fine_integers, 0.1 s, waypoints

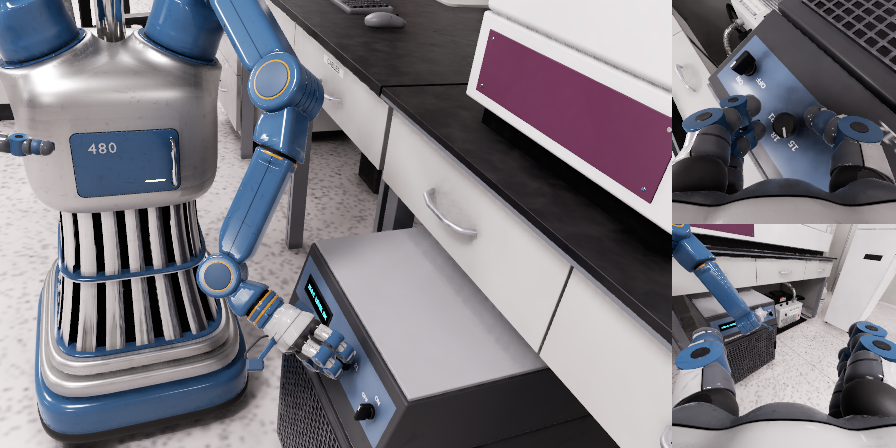R 343 -177 754, 70 71 -7, 71 -70 4, 115, tips 0 -72 116, 15 70 117, -15 70 117. L 602 253 501, 65 64 -42, -57 4 -82, 39, tips 0 31 116, 15 -30 117, -15 -30 117. Camera 1197 -39 1170, -77 35 -53, 36 93 10
34259,-17676,75386,-18197,-8102,-17277,11460,0,-7163,11576,1525,7044,11744,-1525,7044,11744,60223,25294,50103,-16345,11675,-2227,3929,0,3148,11577,1522,-3041,11739,-1518,-3040,11739

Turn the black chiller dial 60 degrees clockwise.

34230,-17673,75420,-18194,-8104,-17281,11460,0,-7162,11576,1525,7043,11744,-1525,7043,11744,60211,25297,50142,-16408,11788,-2262,2132,0,2154,11571,1522,-2030,11730,-1518,-2029,11729
